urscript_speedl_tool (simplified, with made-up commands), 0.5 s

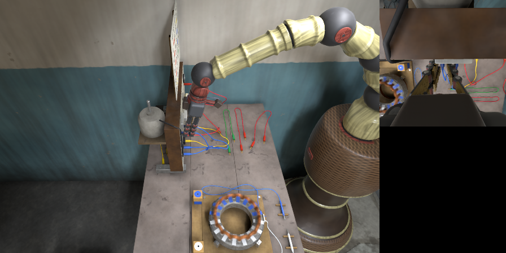R -29 763 698, -21 98 1, -2 -1 100, 22. Base. Camera 984, -2 73 69, 100 3 0

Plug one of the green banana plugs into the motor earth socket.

speedl(in_tool([-0.133, 0.107, -0.056, 0.19, 0.04, -0.96]), a=5)
rq_move(212)
set_base([0.000, 0.000, 0.000])
